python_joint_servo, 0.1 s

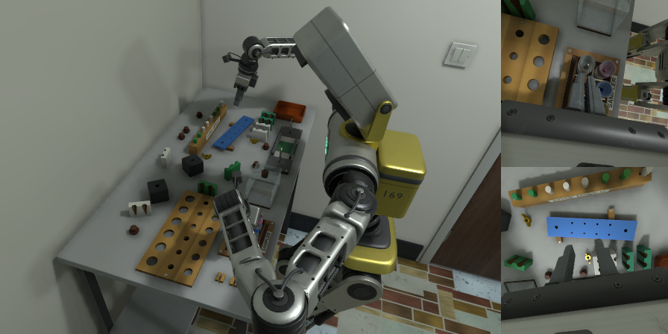R joints 131 71 -122 107 -83 83 33, 438 -360 172, 21 0 -98, 0 -100 0, 32. L joints 96 71 -105 135 -73 52 -39, 300 129 88, -4 -59 -81, -100 7 0, 4. Torso joints 385. Base. Camera 179 792 833, 13 -76 -64, -97 -22 6
right.servo_j([2.285, 1.241, -2.130, 1.864, -1.441, 1.450, 0.572])
right.gripper.move(0.032)
left.servo_j([1.678, 1.245, -1.826, 2.354, -1.270, 0.915, -0.685])
left.gripper.move(0.004)
torso.move(0.385)
base.move(0.000, 0.000, 0.000)

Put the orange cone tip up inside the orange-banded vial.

left.gripper.move(0.032)
